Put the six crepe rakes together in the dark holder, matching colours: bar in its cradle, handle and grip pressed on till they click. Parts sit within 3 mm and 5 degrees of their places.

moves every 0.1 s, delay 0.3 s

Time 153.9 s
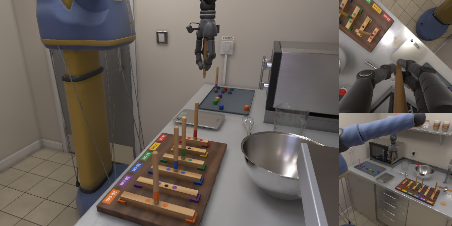C522 R536552502501600498472502596000t500491676i515512677m485507676e450426449

R483506449499499500500e465515487
R483508448499499500500e468515489
R483509449499498500500e469515490
R482512450
R483517452498499500500e475527491
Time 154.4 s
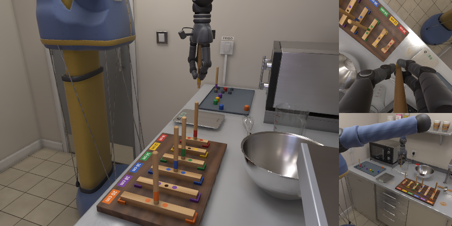C522 R529554477501600498471502596000t500491676i515512677m485507676e434431443

R485527458e481529492
R488537465499499500500e490523495
R492545477
R495550488
R498552497
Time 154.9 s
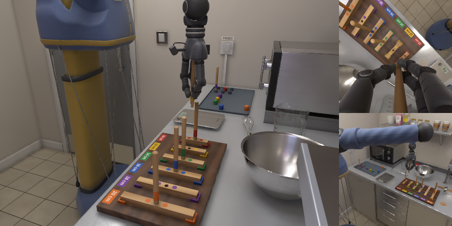C522 R521565452501600498468502595000t500491676i515512677m485507676e420442438

R499549501
R499537503
R499524502e503517499
R500510502e500513499
hold
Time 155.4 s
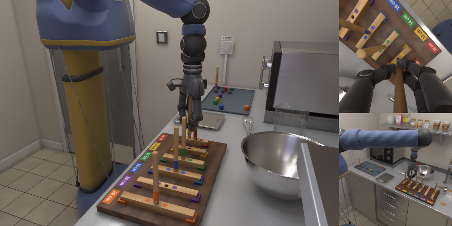C522 R519593446500600498468502595000t500491676i515512677m485507676e424453437

R500498502
hold
hold
hold
R500497502
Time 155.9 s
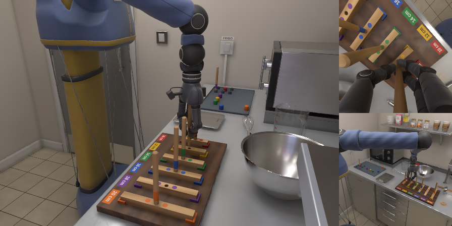C522 R519596446501600497468503595000t500491676i515512677m485507676e424456437

hold
hold
R499498502
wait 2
R500501501
R501503501499500500500e503508500
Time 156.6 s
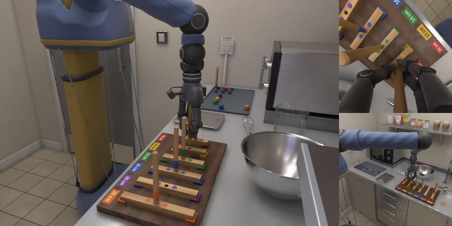C522 R519596446501600497468503595000t500491676i515512677m485507676e424456437

R500505501e503511500
R499506501e502513500
R499506501e501513500
R499506502e501512500
R499503502
hold
